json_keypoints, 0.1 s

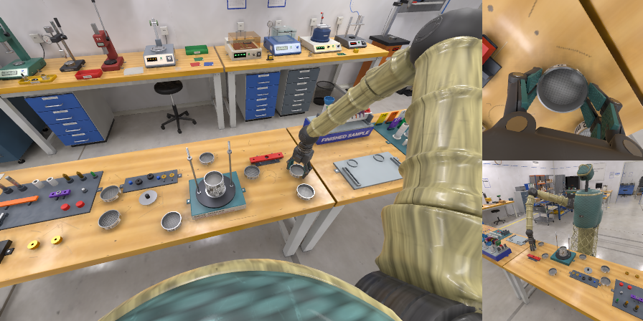R 686 -480 25, 0 0 -100, -85 -53 0, 80. Base. Head -15 46. Camera 128 -22 781, 67 -18 -72, -26 -97 0
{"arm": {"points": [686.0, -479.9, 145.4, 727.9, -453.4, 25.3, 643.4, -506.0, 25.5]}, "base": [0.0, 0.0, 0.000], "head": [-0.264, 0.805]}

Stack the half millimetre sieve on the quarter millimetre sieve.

{"arm": {"points": [686.2, -479.5, 148.3, 723.5, -456.1, 28.3, 648.4, -502.9, 28.4]}}
